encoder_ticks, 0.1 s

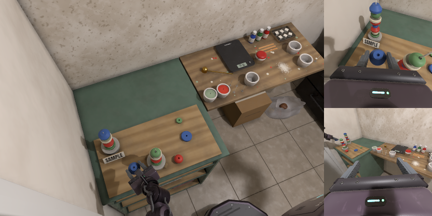R joints 57 127 -111 109 36 56 -101, 313 -479 1127, 79 58 -21, 60 -80 2, 110. L joints -23 47 18 113 -26 -38 -116, 526 447 1007, 79 18 -59, 23 -97 0, 50. Torso joints 826. Base. Camera 245 452 2033, 42 -20 -88, -42 -91 0
2697,3498,783,3287,2458,2687,894,110,1785,2579,2254,3335,1756,1612,726,50,826,0,0,2048

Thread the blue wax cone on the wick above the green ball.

2696,3497,783,3287,2457,2687,893,110,1799,2594,2305,3400,1632,1589,808,41,826,0,0,2048
